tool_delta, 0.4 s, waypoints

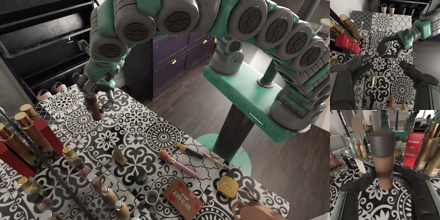R -253 538 494, -14 30 -94, -99 0 15, 32, tips 0 -25 146, 12 24 147, -12 24 146. L -201 383 457, -38 86 33, 63 -2 77, 64, tips 0 41 145, 12 -40 146, -12 -40 146. Camera 676, 3 73 68, 100 -4 0

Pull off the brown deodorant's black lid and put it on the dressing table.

R500499499501500500486t500513496i500490497m500491497 L511491519501493502501t500501500i500500500m500500500
